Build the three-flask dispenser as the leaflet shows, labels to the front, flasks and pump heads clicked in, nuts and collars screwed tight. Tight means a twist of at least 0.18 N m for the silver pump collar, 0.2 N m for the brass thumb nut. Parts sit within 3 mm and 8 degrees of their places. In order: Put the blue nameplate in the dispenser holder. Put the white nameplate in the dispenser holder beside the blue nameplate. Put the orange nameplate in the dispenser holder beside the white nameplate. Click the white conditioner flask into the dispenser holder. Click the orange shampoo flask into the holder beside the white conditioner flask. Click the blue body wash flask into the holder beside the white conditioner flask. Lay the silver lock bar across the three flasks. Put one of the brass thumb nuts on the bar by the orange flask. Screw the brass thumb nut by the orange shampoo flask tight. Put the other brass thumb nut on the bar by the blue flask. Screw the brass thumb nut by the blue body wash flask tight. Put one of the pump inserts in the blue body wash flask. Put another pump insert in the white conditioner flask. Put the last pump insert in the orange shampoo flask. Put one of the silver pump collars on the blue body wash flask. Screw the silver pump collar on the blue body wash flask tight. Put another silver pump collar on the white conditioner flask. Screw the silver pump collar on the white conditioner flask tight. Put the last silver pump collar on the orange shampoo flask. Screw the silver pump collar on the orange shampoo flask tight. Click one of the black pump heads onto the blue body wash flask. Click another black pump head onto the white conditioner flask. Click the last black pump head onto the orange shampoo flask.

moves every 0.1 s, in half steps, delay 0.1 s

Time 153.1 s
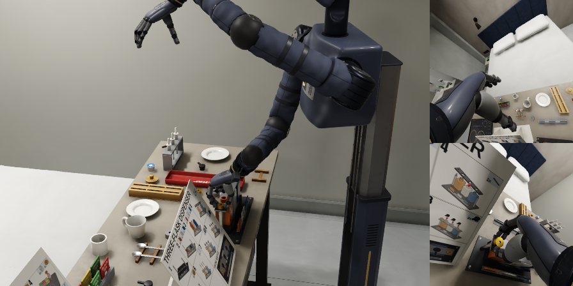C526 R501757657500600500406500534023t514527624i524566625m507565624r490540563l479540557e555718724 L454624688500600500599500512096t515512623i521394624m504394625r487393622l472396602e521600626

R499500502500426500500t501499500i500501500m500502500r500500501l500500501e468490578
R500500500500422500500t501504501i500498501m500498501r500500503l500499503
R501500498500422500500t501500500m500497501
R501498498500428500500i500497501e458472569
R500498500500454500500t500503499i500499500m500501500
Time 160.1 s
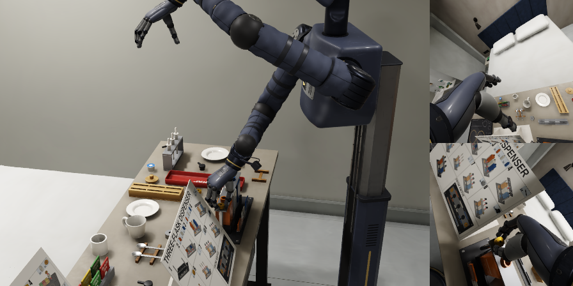C526 R502758658500600500411500455017t516531624i523563625m506564624r490540565l479539559e544713747 L454624688500600500599500512096t515512623i521394624m504394625r487393622l472396602e521600626

Rt502529487r500500497l501500497
R494496500499504502500t502530487i498485495m500485494r500500497l501501498
R494496500499520502500l501501498e504506485
R494498500500536500500r500500497l500500498
R496498502502546501500t503531486i498487495l500500498
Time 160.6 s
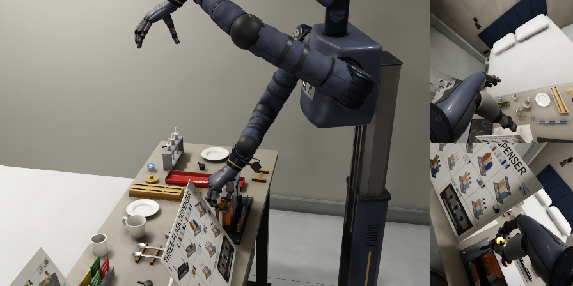C526 R502758657500600499408500460015t516532624i523561624m507563624r490540561l479540555e545714746 L454624688500600500599500512096t515512623i521394624m504394625r487393622l472396602e521600626

R496498502502548501500
R495498503500548500500t506531486r500501498l500501498
R496498505500548500500
R495498506502550501500t511531486i498489496m498483492r500501498e516506450
R495498506502550501500e513502451
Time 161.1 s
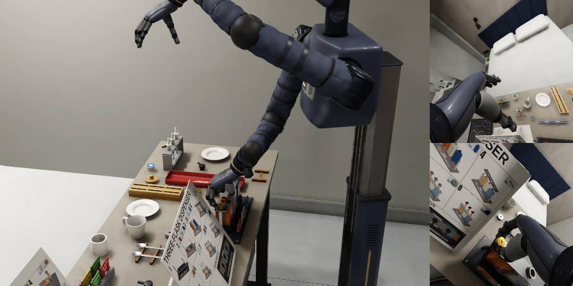C526 R502758657500600499400500505014t509533623i523559624m507565625r490541558l479541552e552718735 L454624688500600500599500512096t515512623i521394624m504394625r487393622l472396602e521600626

R496498507503550500500t514531486i498490496r500501499l500501499e514502449
R496498507501546498500e513500453
R498498509500530500500t517531486r499501499
R498498509502514501500
Rt519531486m498482492r499501499
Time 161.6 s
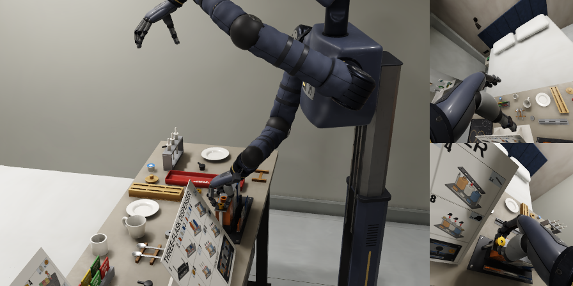C526 R502758657500600499407500537013t507533623i524558624m507565624r490542556l478542551e556718723 L454624687500600500599500512096t515512623i521394624m504394625r487393622l472396602e521600626

hold
Rt520532485i497490496
hold
hold
Rt510517495i498494498m501492497
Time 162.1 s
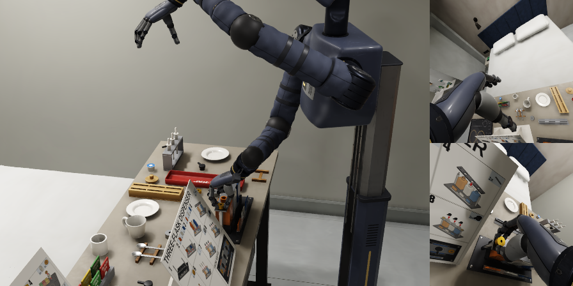C526 R502758657500600499407500538013t511533623i525559624m504564624r489542556l478542551e556718723 L454624688500600500599500512096t515512623i521394624m504394625r487393622l472396602e521600626

R496500507t499500500i500499500m501500500
Rt499499500i500501500m500501500
Rt500498500i500503500m499503500
Rt501498500i500504500m499504500
R500496503t502495500i500506500m500505500r500499502l500499501
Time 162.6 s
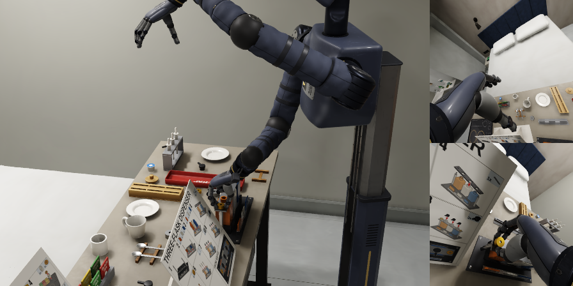C526 R501758658500600500408500539019t509529624i525561624m505566625r489542556l478542551e556718723 L454624688500600500599500512096t515512623i521394624m504394625r487393622l472396602e521600626

Rt504494500i499507500m501502500r501497503l500500503
Rt505496501i499505501r500498506l500499504
Ri499503501m501500501r500499504l501498506
R500500500i499501501r500500503
R500496500t501501500r500500502l500499502
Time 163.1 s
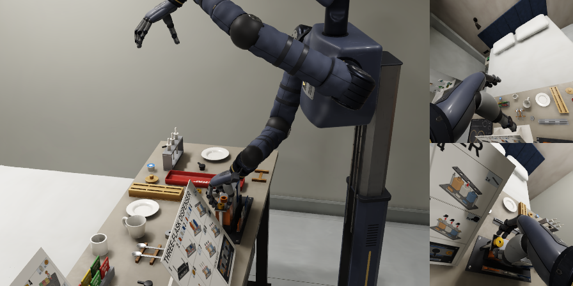C526 R501757658500600500408500539030t514523625i524569625m506569625r490540561l478540556e556718723 L454624688500600500599500512096t515512623i521394624m504394625r487393622l472396602e521600626

R500480500r500500502l500500502
R500460503r500500502e481496504
R496446517r500500502e474494515
R489444535500496500500t500496500i500504500m501504500r500500502e480496530
R483472557500482500500e487498565
